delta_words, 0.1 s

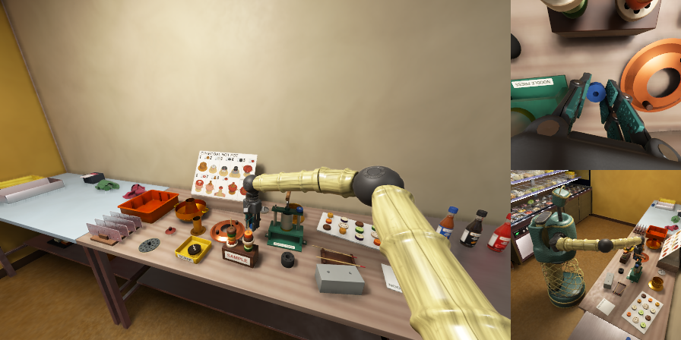R -14 551 738, 1 100 1, -78 0 62, 27. Base. Camera 1452, 0 32 95, 100 0 0

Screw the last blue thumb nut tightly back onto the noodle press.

R right 8 up 50 away 1 tipnear 1 ccw 14 close 6 B500500500
